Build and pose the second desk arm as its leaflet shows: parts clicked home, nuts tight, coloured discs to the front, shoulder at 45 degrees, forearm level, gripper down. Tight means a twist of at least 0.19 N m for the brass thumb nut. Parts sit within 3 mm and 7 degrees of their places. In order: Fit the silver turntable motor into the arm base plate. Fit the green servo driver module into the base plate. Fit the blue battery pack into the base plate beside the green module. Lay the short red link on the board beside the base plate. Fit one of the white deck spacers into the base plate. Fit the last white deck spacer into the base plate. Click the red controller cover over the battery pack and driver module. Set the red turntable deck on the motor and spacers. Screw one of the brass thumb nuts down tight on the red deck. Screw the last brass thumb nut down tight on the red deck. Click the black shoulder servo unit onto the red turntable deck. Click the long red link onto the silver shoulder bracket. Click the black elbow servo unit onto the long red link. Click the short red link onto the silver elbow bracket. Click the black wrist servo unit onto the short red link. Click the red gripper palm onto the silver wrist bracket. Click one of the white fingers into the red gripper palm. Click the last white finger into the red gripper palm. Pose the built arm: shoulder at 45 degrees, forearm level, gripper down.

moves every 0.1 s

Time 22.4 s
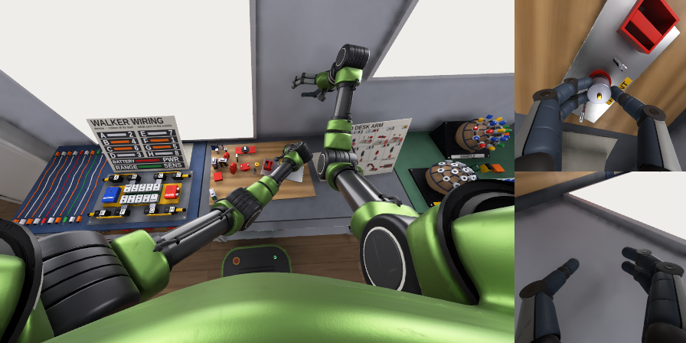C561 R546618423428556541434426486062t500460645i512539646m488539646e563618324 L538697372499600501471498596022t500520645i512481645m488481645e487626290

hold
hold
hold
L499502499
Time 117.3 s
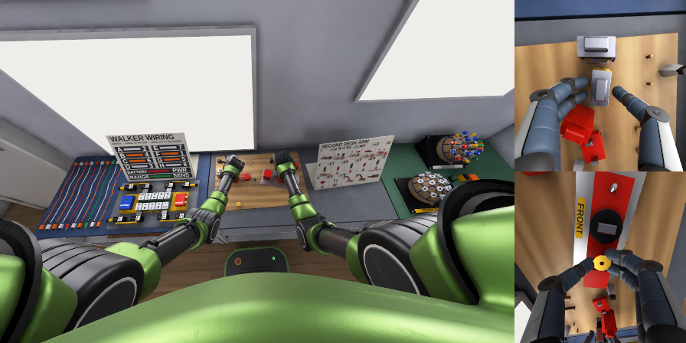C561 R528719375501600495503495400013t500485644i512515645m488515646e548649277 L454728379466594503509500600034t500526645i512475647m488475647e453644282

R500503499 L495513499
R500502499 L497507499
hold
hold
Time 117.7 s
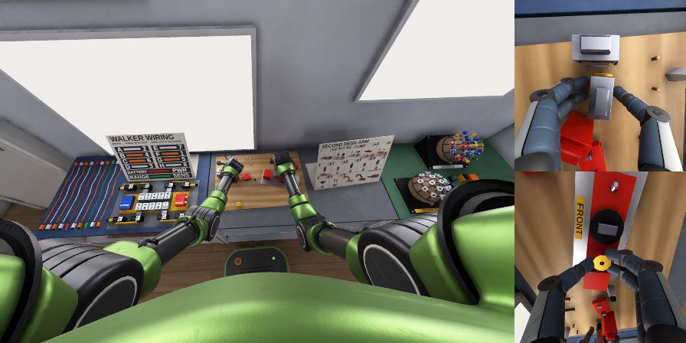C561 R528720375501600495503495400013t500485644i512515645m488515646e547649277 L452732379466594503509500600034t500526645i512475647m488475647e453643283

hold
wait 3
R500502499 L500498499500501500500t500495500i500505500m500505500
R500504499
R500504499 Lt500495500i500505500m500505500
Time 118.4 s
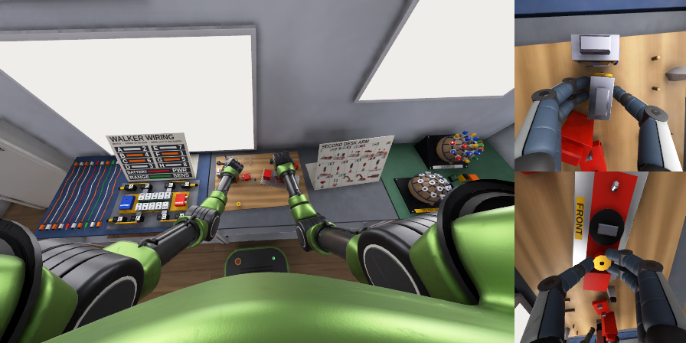C561 R528721375501600495503495400013t500485644i512515645m488515646e547649277 L453732379466594503509500600027t500523645i512479647m488478647e453643283

R500502499500502500500t500522490i500480491m500480492 Lt500495500i500505500m500505500
R500501499500511501500t500520491i500482492m500482492 Lt500495500i500505500m500505500
R500501499500524501500 Lt500495500i500505500m500505500
R500501499500541500500t500523489i500479490m500479491 Lt500495500i500506500m500505500
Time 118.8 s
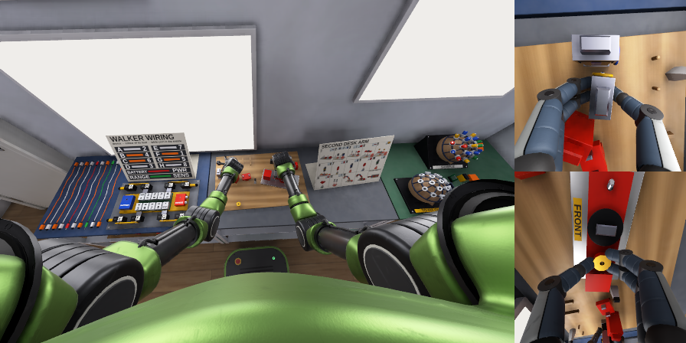C560 R528721375499600495493495400013t500485644i512515645m488515646e547649277 L452732379466594503510500600018t500518646i512483647m488483647e453643283

R500501499500556500500t500528486i500476488m500475489 L500499500t500494498i500505498m500504499
R501501498500566500500t500529484i500475487m500475488 Lt500482491i500515493m500514494
R501501498500571500500 Lt500471483i500523488m500523489
R501500498500574499500 Lt500469481i500526487m500526487
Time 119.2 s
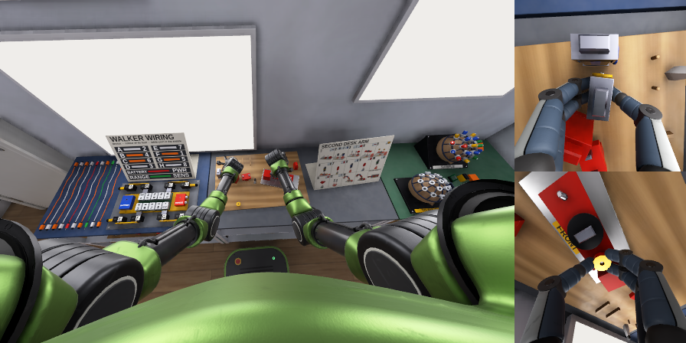C561 R528722375495600496434493425013t500485644i512515645m488515646e544647283 L452732380466594503510500600013t500515644i512485646m488484647e453643283

R500500498500575499500 Li500527487
R500500498500575499500 Lt500471483m500527487
R500500498500574499500
R500500498499574499500
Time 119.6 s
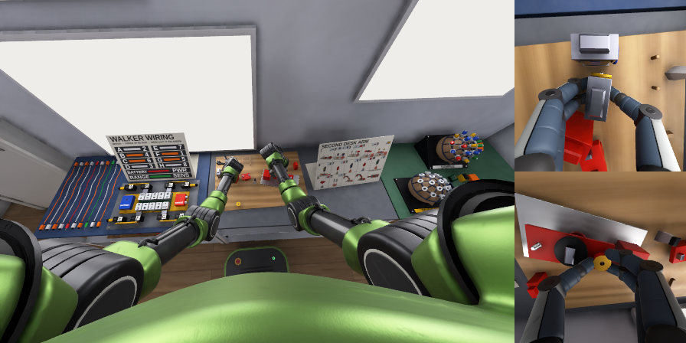C560 R528722374493600501400493498013t500485644i512515645m488515646e540642294 L452732380466594503510500600013t500514644i512484646m488484646e453643284

R500500498499574499500
R499500498499575500500
R499500499499575500500
R499500499499575501500
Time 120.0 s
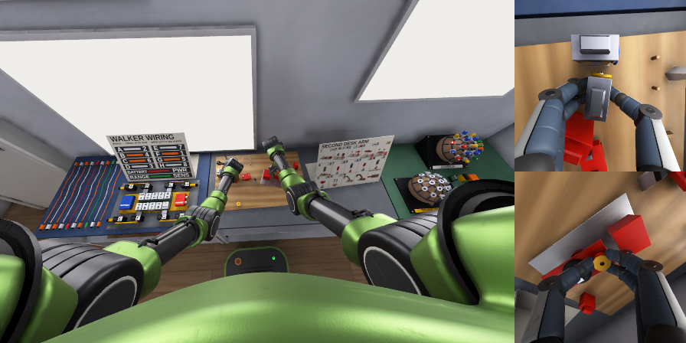C560 R528722374496600506431493572013t500485644i512515645m488515646e539635305 L453732380466594503510500600013t500514644i512484646m488484646e453643284

R499500499499574501500
R499500499499574501500
R499500500499574501500
R499500500499575501500
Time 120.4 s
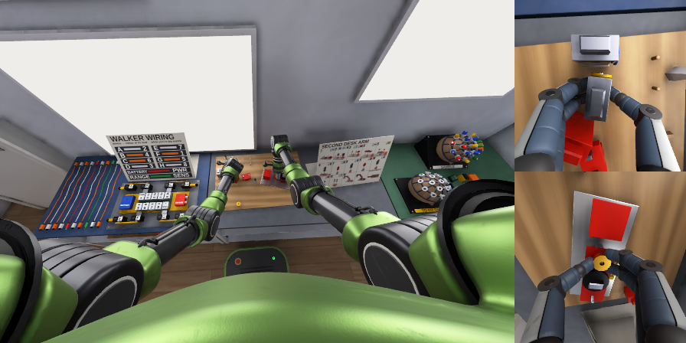C560 R527722374501600507505493600013t500485644i512515645m488515646e543634308 L453732380466594503510500600013t500514644i512484646m488484646e453643284

R499500501500575502500
R500500501500575502500
R500500501500575502500
R500500501500575502500
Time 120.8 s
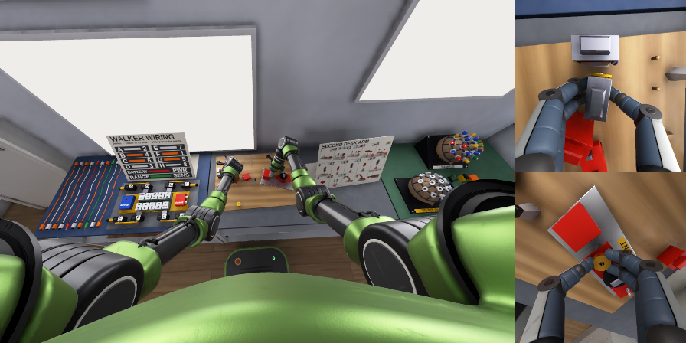C560 R527722374505600504576493564013t500485644i512514645m488515646e548639301 L453732380466594503510500600013t500514644i512484646m488484646e453643284

R500500501501575501500
R501500501501575501500
R501500501501575501500
R502501501501575502500
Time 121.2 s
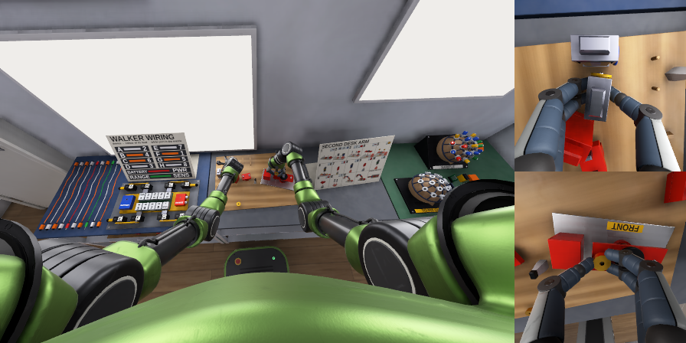C561 R527722374507600499599493487013t500485644i512514645m488515646e550645289 L453732380466594503510500600013t500514644i512484646m488484646e453643283

R502501501502574501500
R502500500502564501500 Lt500472484m500527486
R501500500502552501500
R501500500502533501500
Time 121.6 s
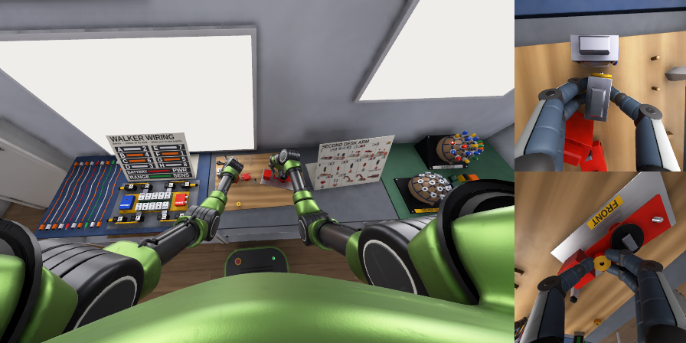C561 R527722375504600495565494424013t500485644i512514645m488515646e549649280 L453732380466594503510500600013t500514644i512485646m488484646e453643283

R501500500502518500500
hold
hold
R501500499500501500500
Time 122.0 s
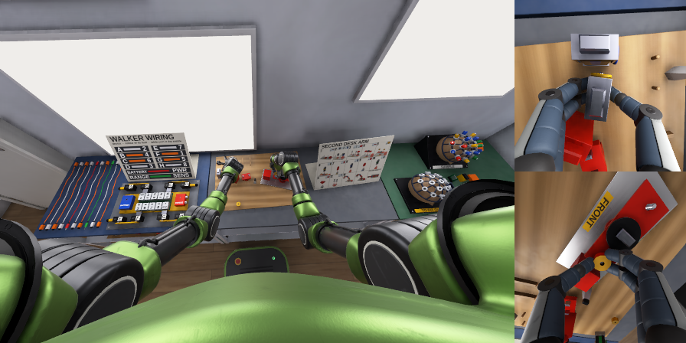C560 R527722375503600496553495415013t500485644i512515645m488515646e549649278 L453732380466594503510500600013t500514644i512485646m488484646e453643283

hold
hold
Rt500517493i500486494m500485494
R501498499500498500500t500502500i500498500m500498500
R501495498503489501500t500499500i500501500m500501500
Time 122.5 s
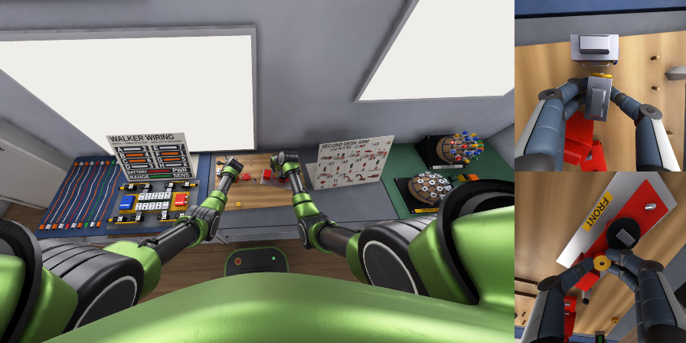C561 R527721375502600496554495416015t500483645i512516646m488516646e549649278 L453732380466594503510500600013t500514644i512485646m488484646e453643283

R502492497504476503500t500498500i500502500m500502500
R501492497504458503500t500497499i500503499m500503499
R501494498502443502500t500498499i500504500m500504500
R499496499501433502500i500503500m500503500
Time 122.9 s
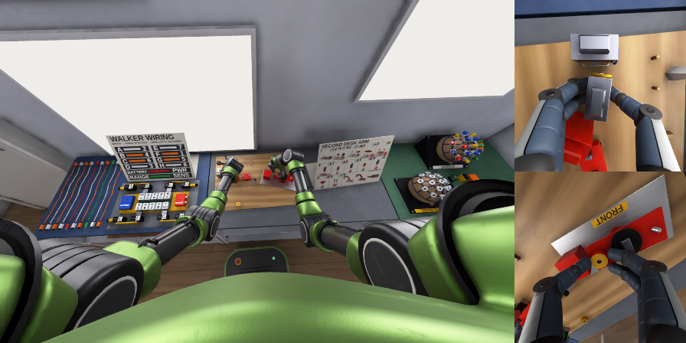C561 R528720374502600499586498449024t500478645i512519645m488519646e550649279 L452732380466594503510500600013t500514644i512485646m488484646e453643283

R499498500501428502500i500501500
R499498500500427502500
R499498500500426501500
R499498499499427501500
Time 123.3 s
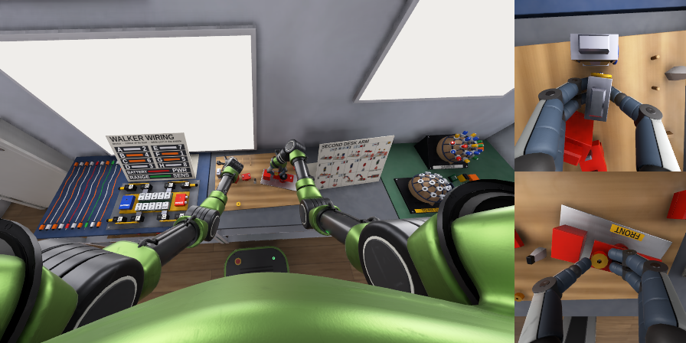C561 R528720374501600501596499527024t500479644i512520645m488520646e550644292 L452732379466594503510500600013t500514644i512485646m488484646e453643283

R499498499499427500500
R499498498499427500500 Lt500472485i500528486m500528485
R499497498499426500500
R500497498499426499500
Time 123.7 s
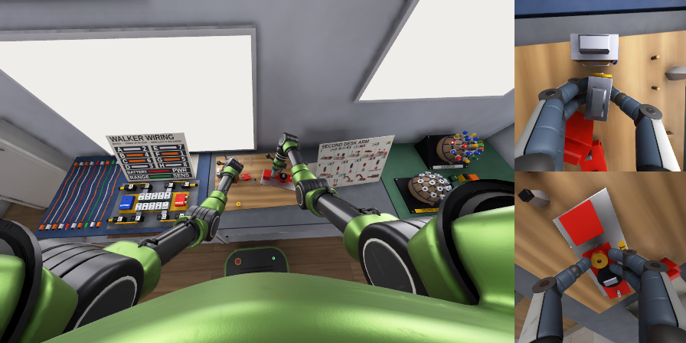C561 R528720374500600502546498589024t500478644i512520645m488520646e547635306 L453732379466594503510500600013t500515644i512485646m488485646e453643283

R500497498499427499500t500501499
R500498498499427499500t500501500
R500498498499427499500
R500498498499426498500
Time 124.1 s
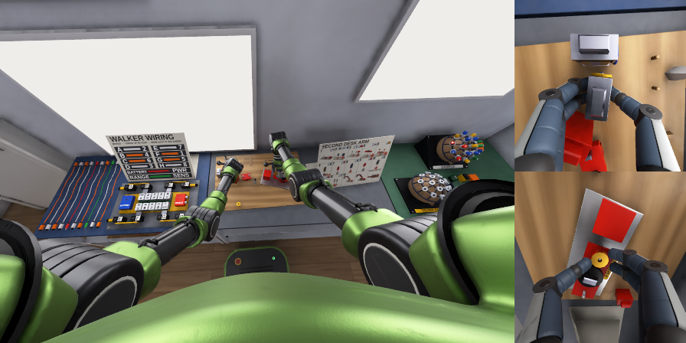C561 R528720374499600501467498594024t500479644i512520645m488520646e541629312 L453732379466594503510500600013t500515644i512485646m488485646e453643283

R500498498500426498500
R500498498500426498500t500498500i500501500m500502500
R500499499500427498500t500498501i500502501
R500499499500427498500t500497501i500503501
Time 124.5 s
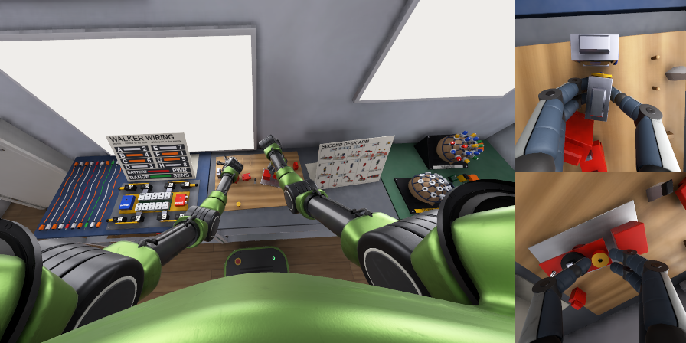C561 R528720374499600500409499541027t500478645i512521646m488522646e537635304 L453732379466594503510500600013t500515644i512485646m488485646e453643283

R501499499501426498500
R501499499501426499500m500501500
R501498499501426499500
R500498499501426499500
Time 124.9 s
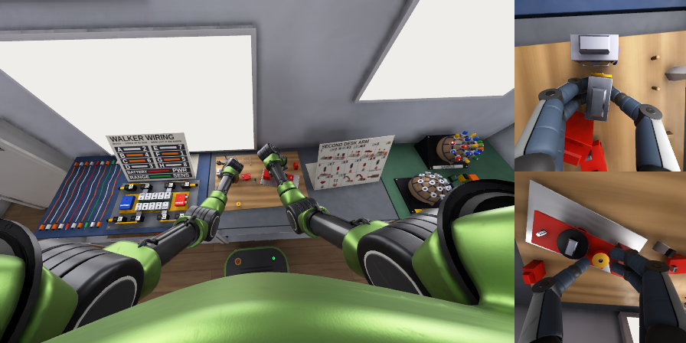C561 R528720374499600499408499461029t500476645i512522646m488523646e540644290 L453732379466594503510500600013t500515644i512485646m488485646e453643283

R500499499502426499500
R500499500502426500500
R500499500502428500500
R500498501503438501500
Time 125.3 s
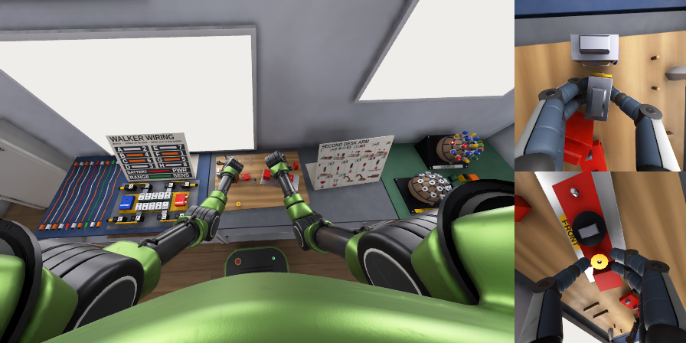C561 R528720374501600498465498406029t500476645i512522646m488523646e545649278 L453732380466594503510500600013t500515644i512485646m488485646e453643283

R500498502503451501500
R500499501503469501500
R500500501
hold
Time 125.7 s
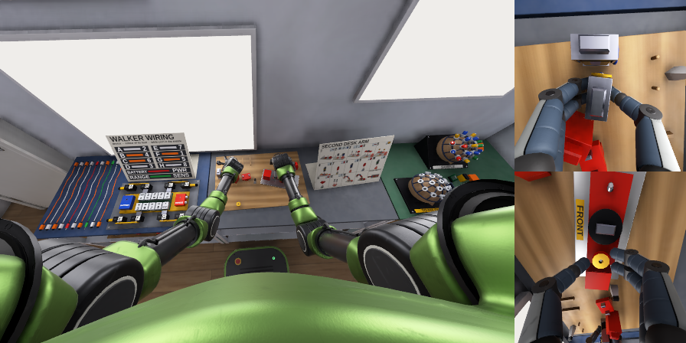C561 R527720374500600500499500400029t500476645i512522646m488523646e548650274 L452732380466594503510500600013t500515644i512485646m488485646e453643283

Lt500473486
hold
hold
Rt500504500i500497500m500497500
R499499499500499501500i500496500m500496500
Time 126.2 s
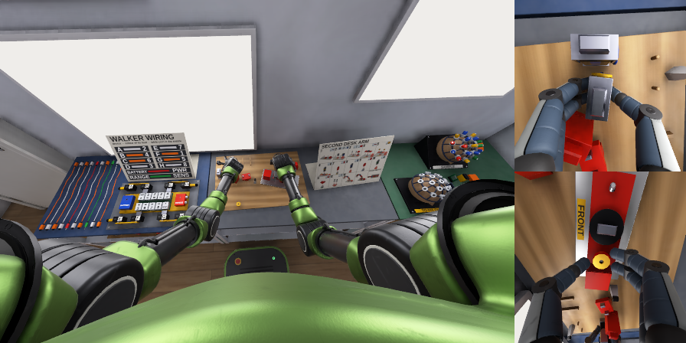C561 R528720375500600501500501400028t500477645i512522646m488522646e548650273 L453732380466594503510500600013t500515644i512485646m488485646e453643283

Rt500505500i500496500m500496500
Rt500505500i500496500m500496500
Rt500505500i500496500m500496500
R500499499500502500500t500499500i500496500m500496500
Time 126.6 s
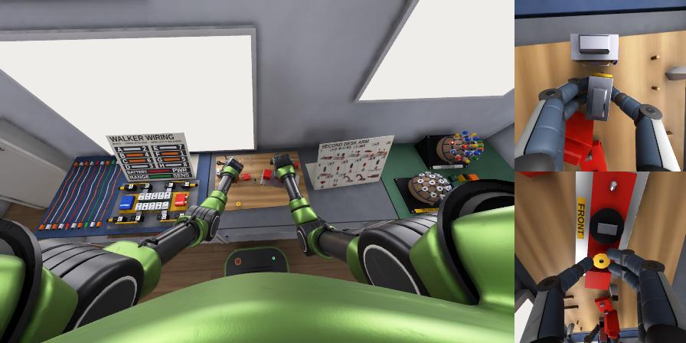C561 R527720375499600500501500400019t500482646i512517646m488518646e548650273 L452732380466594503510500600013t500515644i512485646m488485646e453643283

R500500499500511500500t500501500i500501500m500499500
R500500499499524500500t500506498i500497499m500497499
R500500499499541500500t500512496i500494498m500494498
R500500499499555500500t500510496
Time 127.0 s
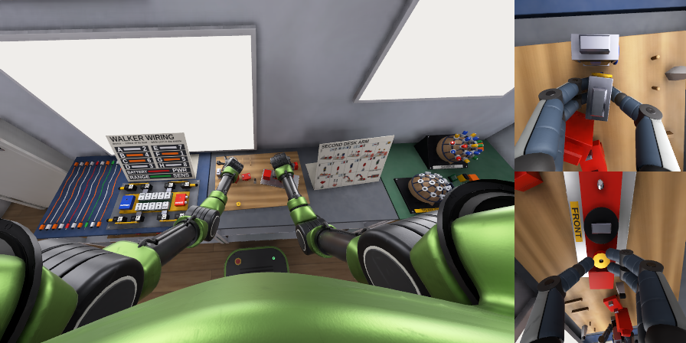C561 R527720375499600499479499402016t500483645i512516646m488517646e547650275 L452732380466594503510500600013t500515644i512485646m488485646e453643283

R500500499500565499500t500510496i500494498m500494498
R500500498500570499500t500511496i500493498
R500499498500573498500i500492497m500494497
R500499498500574498500t500512495
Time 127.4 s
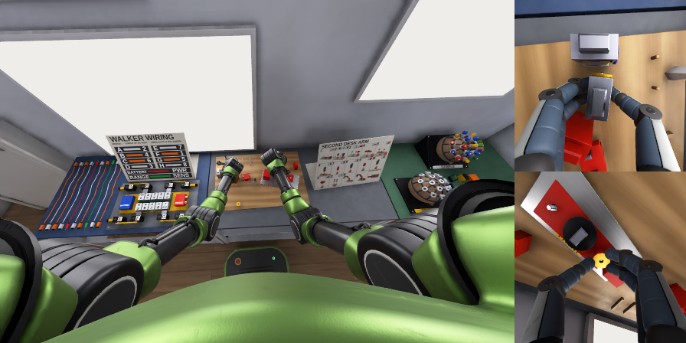C561 R527720374498600500419498442014t500484645i512515646m488515646e542646284 L452732380466594503510500600013t500515644i512485646m488485646e453643283

R499499499500574498500m500494498
R499499499499574499500
R499499499499574499500
R499499499499574500500
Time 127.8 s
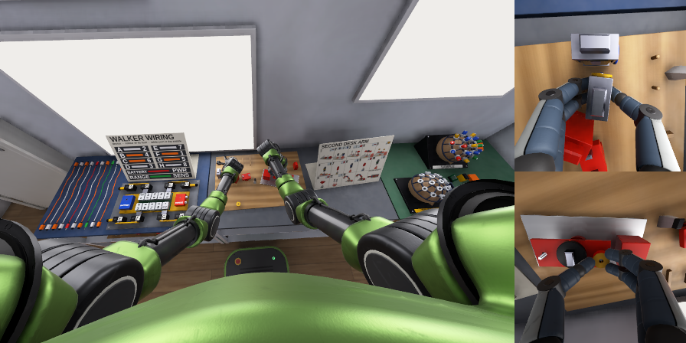C560 R527720374499600501402499520014t500484645i512515646m488514645e537639299 L452732380466594503510500600013t500515644i512485646m488485646e453643284

R499499499499574500500
R499499499498573500500
R499499499498573500500
R499499499499574501500
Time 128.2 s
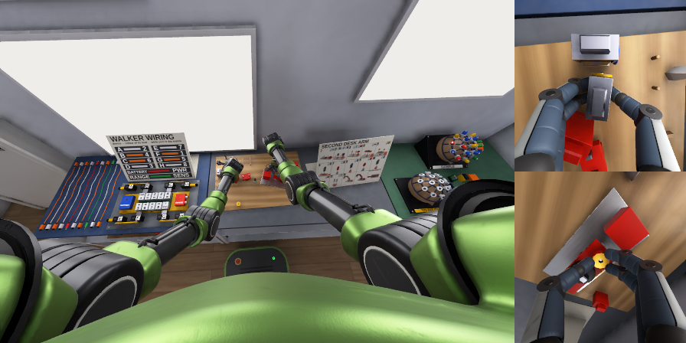C560 R527720374500600501447499585014t500483645i512514645m488514645e538630312 L452732380466594503510500600013t500515644i512485646m488485646e453643284

R499499500499574501500
R499499500499574501500
R499499500499574502500
R499499500500574502500
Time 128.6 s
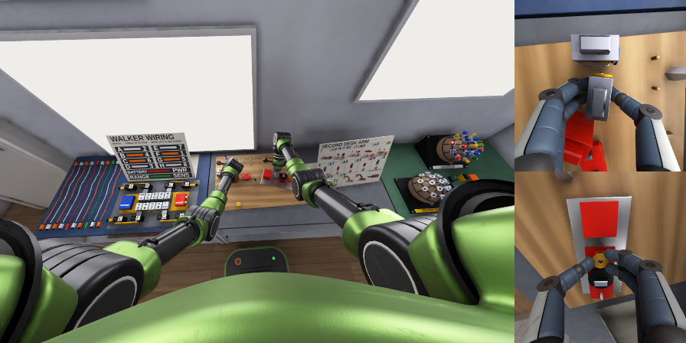C560 R527720374501600500526499597014t500483645i512514645m488514645e544630312 L453732380466594503510500600013t500515644i512485646m488485646e453643283

R499499500500574502500
R499499500500574502500
R500499501500575502500
R500500501501575501500m500497499
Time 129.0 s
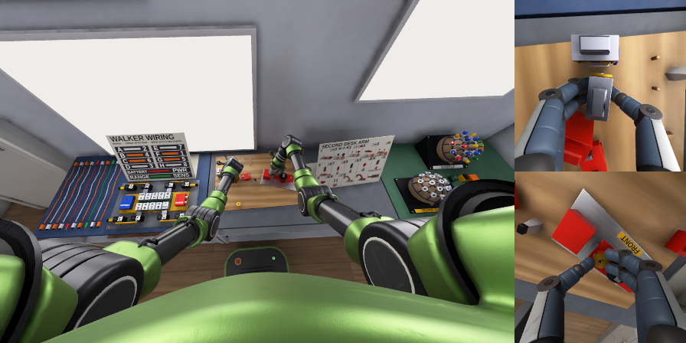C560 R527720374501600499588499547014t500484644i512514645m488514645e549639300 L453732380466594503510500600013t500515644i512485646m488485646e453643283

R500500500501575501500t500509497i500496499m500499500
R500500500501574501500t500505499i500499500m500502501
R501500500502574501500
R501500500502573501500
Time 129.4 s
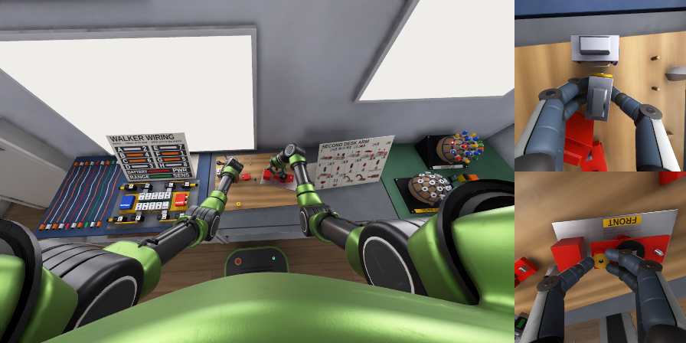C560 R527720374501600498595498467015t500483645i512515646m488515646e551647285 L453732380466594503510500600013t500515644i512485646m488485646e453643284

R500499500502564501500
R500499500503551501500t500507498i500498499m500499500
R500499500503533501500t500508498i500497499
Rt500507498m500497499
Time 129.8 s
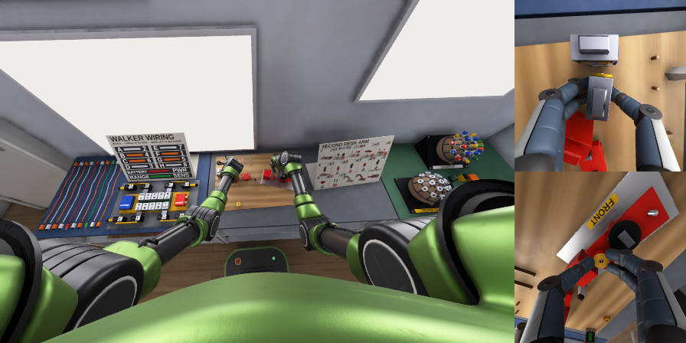C561 R527720374500600499559499419015t500484645i512515646m488516646e550650276 L453732380466594503510500600013t500515644i512485646m488485646e453643283

hold
Rt500503499i500497499m500498499
R500500499500501500500
hold
